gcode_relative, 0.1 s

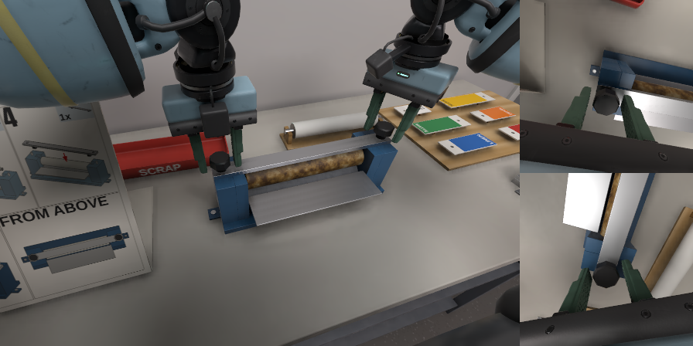R 501 -346 133, 1 1 -100, 88 48 1, 43. L 500 -44 132, 0 0 -100, -1 -100 0, 43. Base. Head -16 45. Camera 207 -23 390, 68 -20 -70, -28 -96 0

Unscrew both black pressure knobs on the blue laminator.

T1 G91 G1 X0.2 Y-0.2 Z0.0 A-0.3 B0.2 C-12.0 S43.4
T2 G91 G1 X0.1 Y0.0 Z0.0 A0.0 B0.3 C-12.0 S43.4
